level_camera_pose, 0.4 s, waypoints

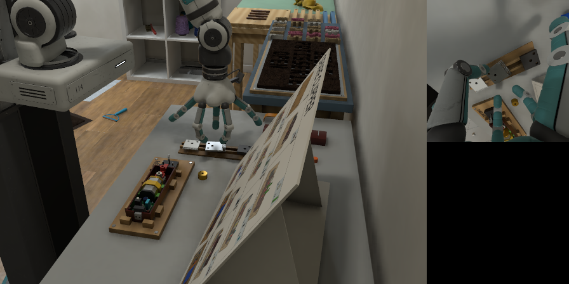R 2 504 933, -1 100 0, -8 0 -100, 61, tips 0 -39 147, 110 -36 130, 23 31 147, -23 31 147, -114 -37 128. Base. Camera 1364, 0 50 87, 100 0 0
R501626483499600500492500400061t500500500i500500500m500500500r500500500l500500500 B500500500

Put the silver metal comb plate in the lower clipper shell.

R501632483i501500499l497500498
